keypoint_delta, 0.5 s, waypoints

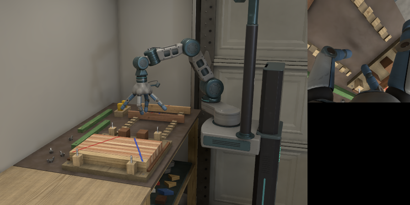R -64 547 1757, 4 99 -9, -32 -8 -94, 39, tips 0 -36 157, 124 0 138, 0 22 158, -123 0 138. Base. Camera 679, 0 27 96, 100 1 0

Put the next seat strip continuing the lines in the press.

R531504609508494494522504538t500514500i501500500m500501500r500500500 B500500500
